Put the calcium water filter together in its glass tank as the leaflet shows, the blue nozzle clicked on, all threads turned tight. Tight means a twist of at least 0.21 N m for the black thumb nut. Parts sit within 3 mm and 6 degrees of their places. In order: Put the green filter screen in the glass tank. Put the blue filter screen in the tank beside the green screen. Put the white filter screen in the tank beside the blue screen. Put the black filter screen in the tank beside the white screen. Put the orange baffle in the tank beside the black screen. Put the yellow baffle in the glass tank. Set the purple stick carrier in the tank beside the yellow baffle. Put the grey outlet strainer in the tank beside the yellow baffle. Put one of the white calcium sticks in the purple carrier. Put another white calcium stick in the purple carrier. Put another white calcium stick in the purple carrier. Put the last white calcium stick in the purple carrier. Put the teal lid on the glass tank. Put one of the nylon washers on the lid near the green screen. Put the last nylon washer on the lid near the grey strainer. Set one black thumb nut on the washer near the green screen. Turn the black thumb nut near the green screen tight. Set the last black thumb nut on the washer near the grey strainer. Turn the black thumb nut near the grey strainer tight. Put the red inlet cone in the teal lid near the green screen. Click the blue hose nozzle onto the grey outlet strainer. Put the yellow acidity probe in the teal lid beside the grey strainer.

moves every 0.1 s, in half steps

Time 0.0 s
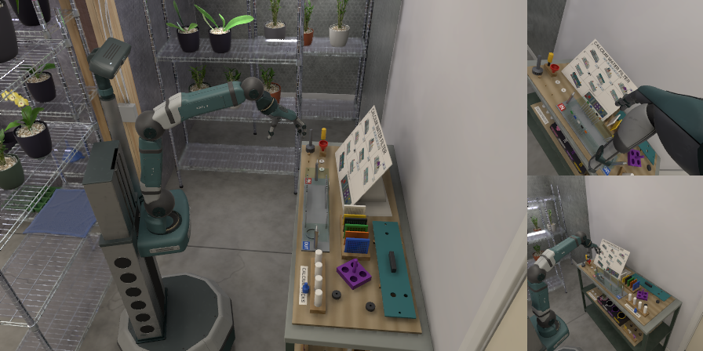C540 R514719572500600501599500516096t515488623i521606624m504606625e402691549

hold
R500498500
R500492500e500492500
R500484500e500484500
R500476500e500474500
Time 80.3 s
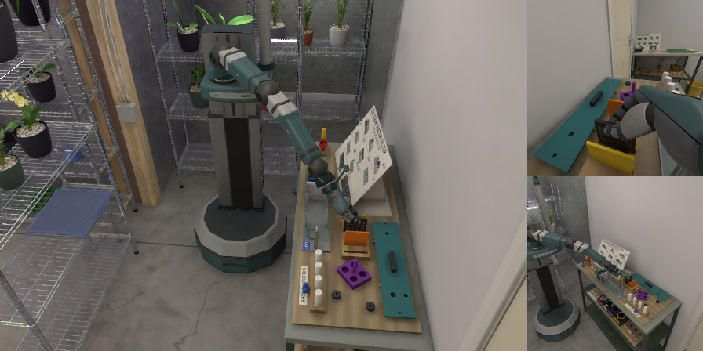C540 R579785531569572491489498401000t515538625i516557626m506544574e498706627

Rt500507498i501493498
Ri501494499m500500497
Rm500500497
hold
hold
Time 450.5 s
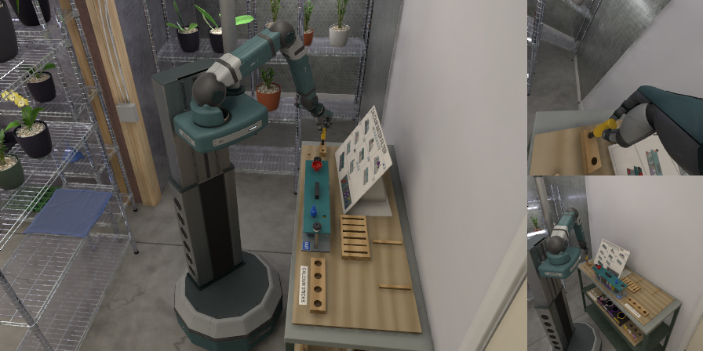C540 R562779673502600502578498563007t515530625i516561626m506544565e511646627

R500454500
R498462500
R500462500
R500456498
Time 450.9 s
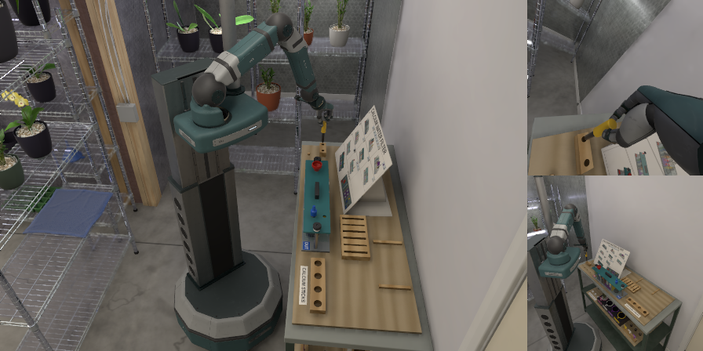C540 R562770673502600502578497563007t515530625i516561626m506544565e509639625

R498434488
R497416474500504500500
R495428440500510500500
R492456408500514502500
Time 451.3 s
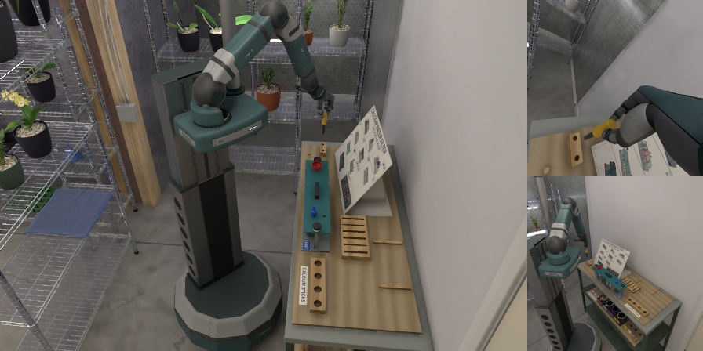C540 R561754667502600502580497560007t515530625i516561626m506544565e505626619

R490476392500516502500
R490482388500518500500
R490484388498520500500
R493484386498520502500
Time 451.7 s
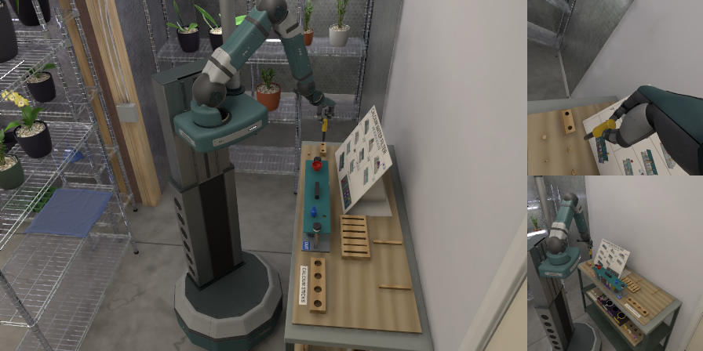C540 R559750644502600502587497550007t515530625i516561626m506544565e504618608

R493484386498522502500
R493484384500524500500
R493484384500524500500
R493484384498526502500
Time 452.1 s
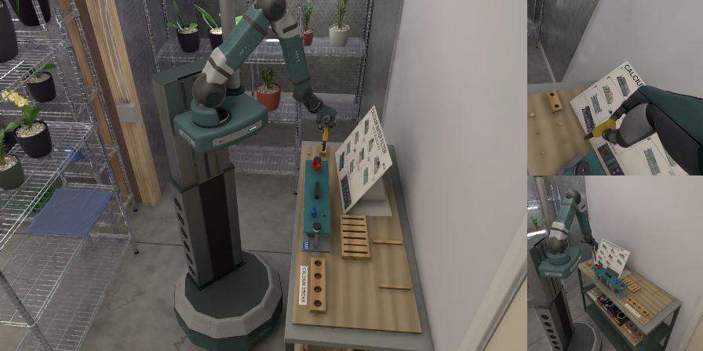C540 R557747621502600501594497534007t515530625i516561626m506544565e502612597

R493484384498526502500
R491484382498528500500
R491482382498528500500
R493482382498530500500
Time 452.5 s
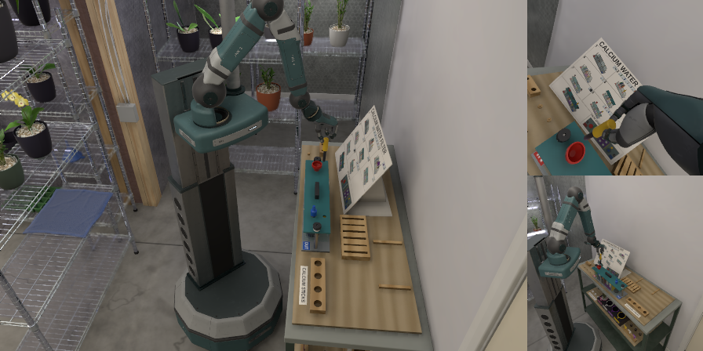C540 R555744601502600501598498518007t515530625i516561626m506544565e500607585

R493484382500530502500
R493484382500530502500
R491484382498530500500t502509498m500501499
R491484380498532500500
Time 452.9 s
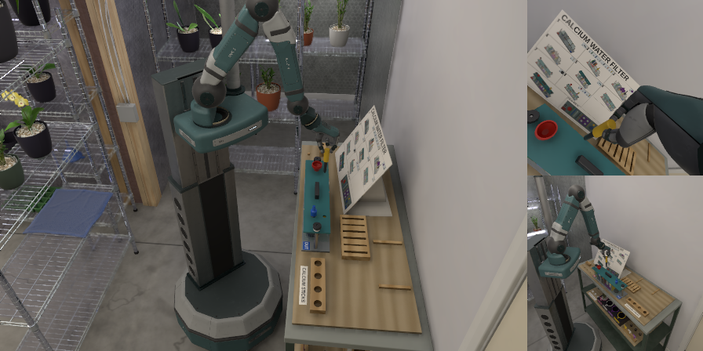C540 R553740578501600501600499497007t515530625i516561626m506544565e496604574

R491484380500532500500
R491484380500532500500
R491486380498530502500
R491494382498530502500
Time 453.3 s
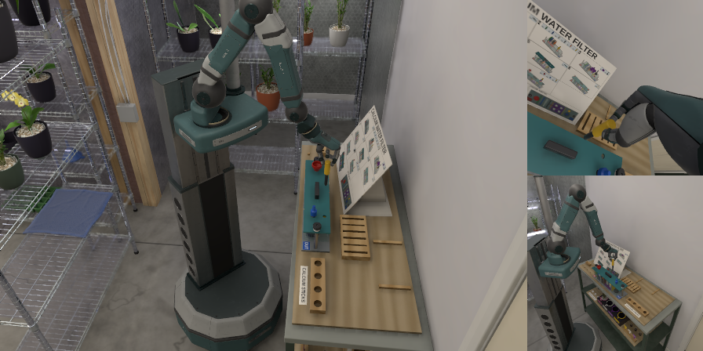C540 R551737552501600501596499472008t516530625i516561626m506545564e491602565

R492526396498526500500
R494556414498520500500
R495568446498512500500
R497560474
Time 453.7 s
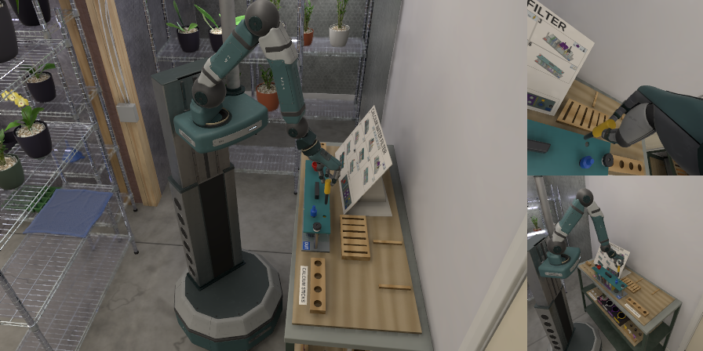C540 R550745535501600500591499458008t516530625i516561626m506545564e498609555

R496536492500502500500
R498514496
hold
hold
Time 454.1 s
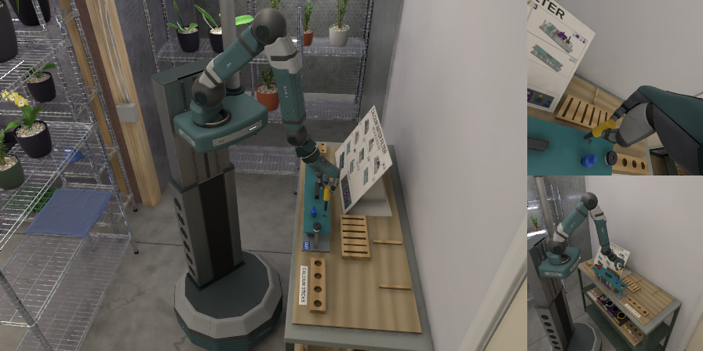C540 R550750534501600500590499457008t516530625i516561626m506545564e501613552

hold
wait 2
R498504492500502500500
R496508484
R494510480500504502500
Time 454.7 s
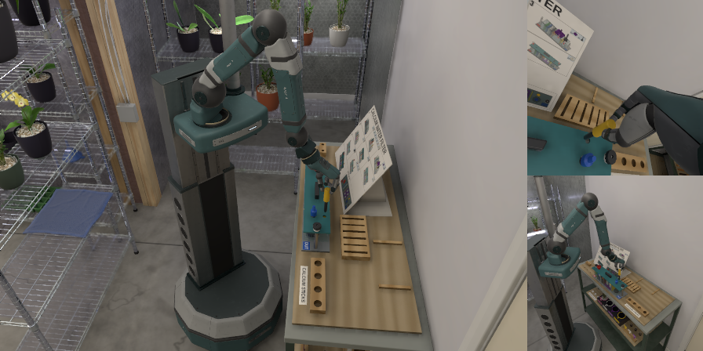C540 R549751533501600500590499456008t516530625i516561626m506545564e502613551

R494508482500504502500
R498508488
R500508494
R500510498
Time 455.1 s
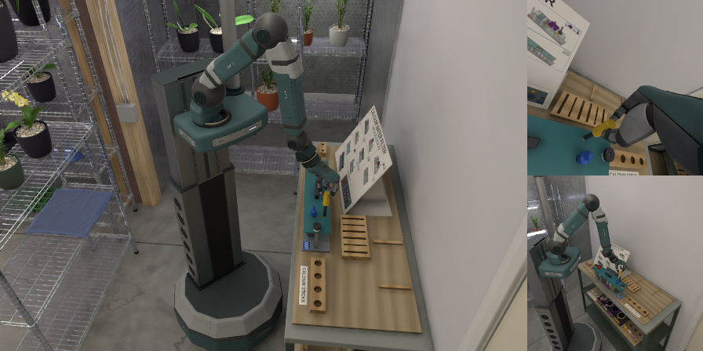C540 R549753530500600500589500455008t516530625i516561626m506545564e503615549

R498514500
hold
hold
hold
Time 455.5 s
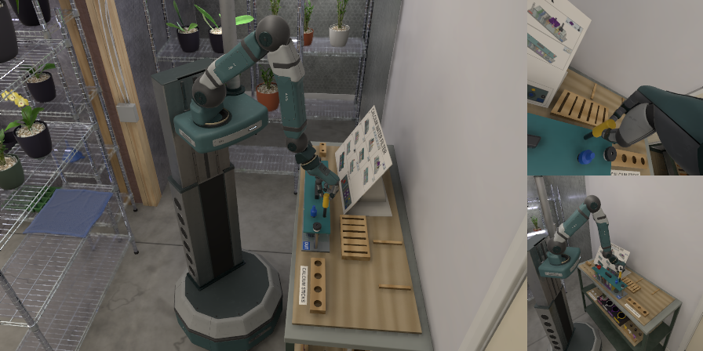C540 R549755530500600500589500455008t516530625i516561626m506545564e504616549

hold
hold
hold
R500524500
R500548500
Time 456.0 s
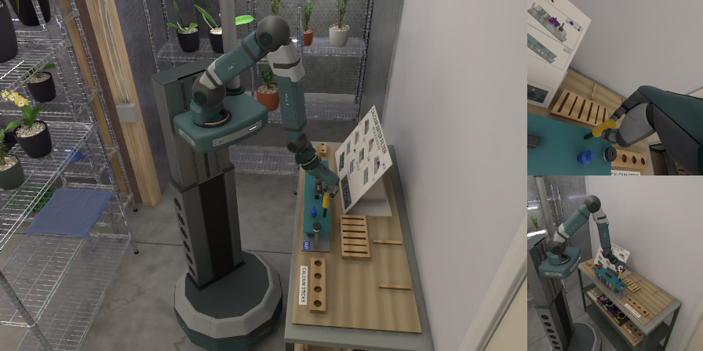C540 R549756530500600500589500455008t516530625i516561626m506545564e505618548

R500556500
R500550500
R498536500
R498522500t500507498i500494498
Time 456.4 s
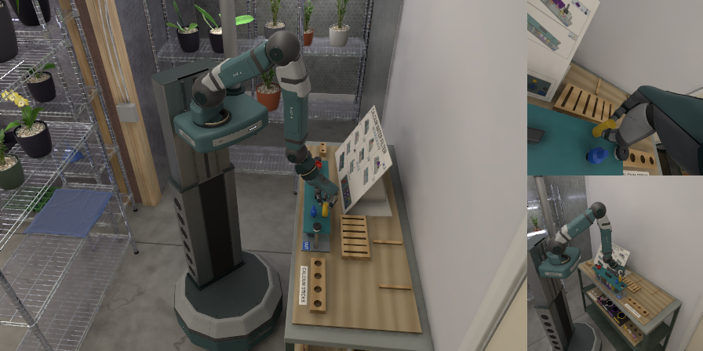C540 R549767530500600500589500455008t516530625i516561626m506545564e511627545

R500510500t500502500i500498500
Rt500499500i500501500
Rt500497500i500503500
Rt500495500i500505500
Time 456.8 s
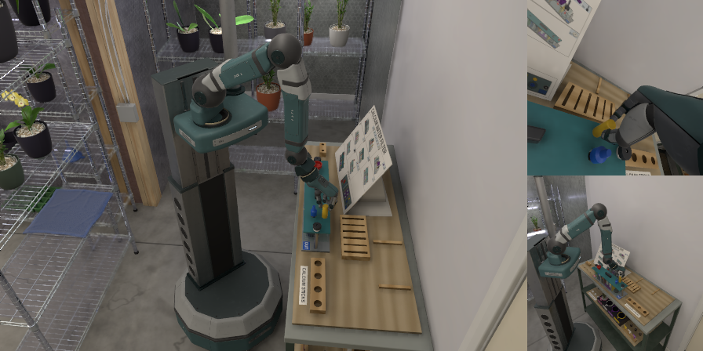C540 R549768530500600500589500455010t516529625i515563626m507545564e512628544

Rt500493499i500509499m500500502
Rt500496500i500506500m500497505
Rt500499500m500499504
Rm500500506
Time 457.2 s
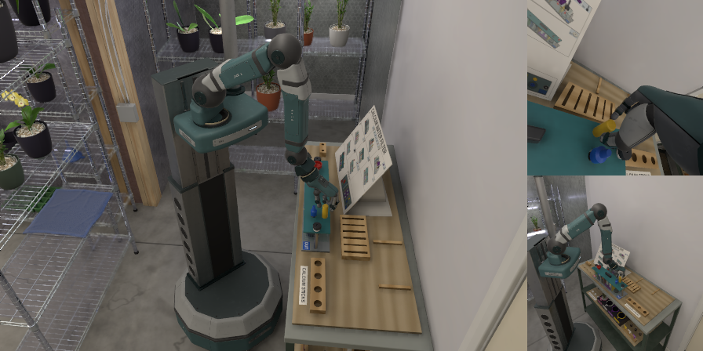C540 R549768530500600500589500455018t515523625i515570626m507543568e512628544

Ri500499500m500501506
Rm500500502
Rm500500502
Rm500500502
R500496498
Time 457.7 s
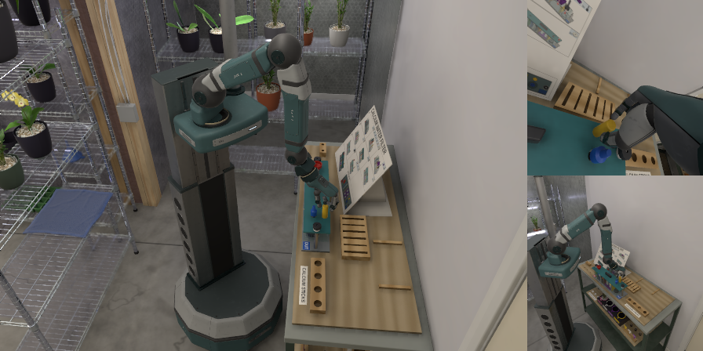C540 R549768530500600500589500455017t516524625i515570626m507543573e512628544

R500484498
R500470500
R496466502
R494464504t500495500i500504500
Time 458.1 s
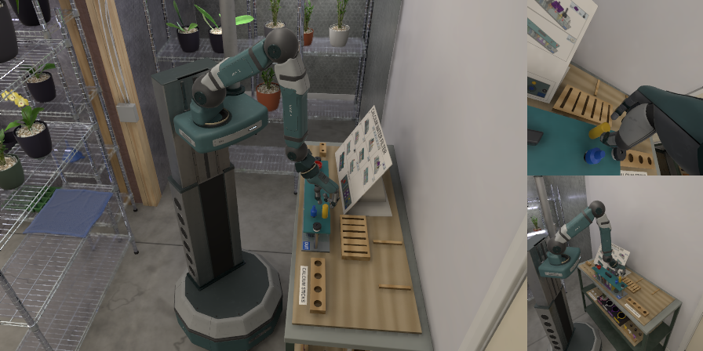C540 R549763530500600500589500455017t516524625i515570626m507544574e509623546

R490454506t500485500i500515500
R484440508
R480436508
R482444508
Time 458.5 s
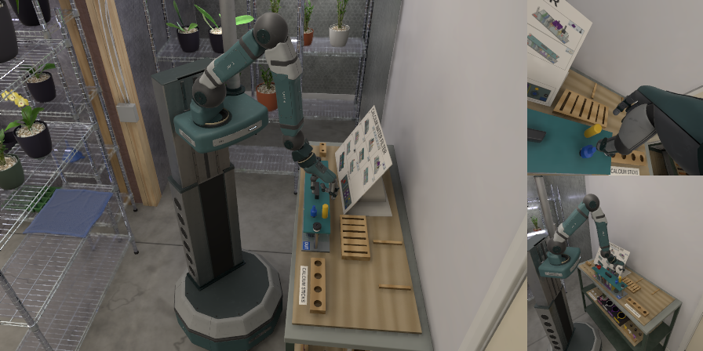C540 R546752531500600500589500455038t515511625i515584626m507544574e501613550

R490466506
R496488502
hold
hold
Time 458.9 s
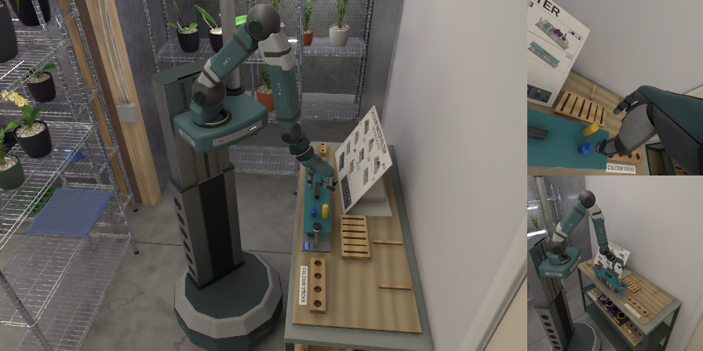C540 R544747532500600500589500455040t516509625i515584626m507544574e497609552

hold
hold
hold
hold
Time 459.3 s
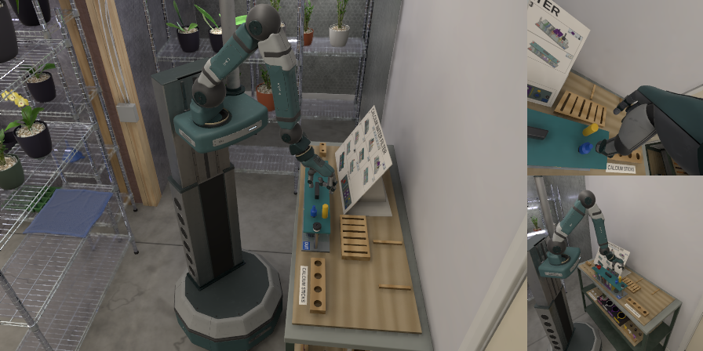C540 R544747532500600500589500455040t516509625i515584626m507544574e497609552

hold
R500500500
hold
hold
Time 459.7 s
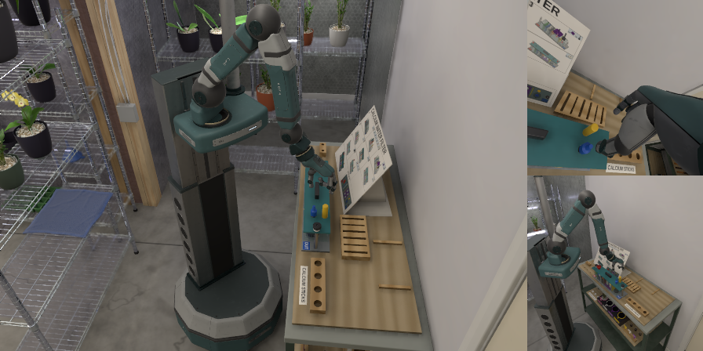C540 R544747532500600500589500455040t516509625i515584626m507544574e497609552

done
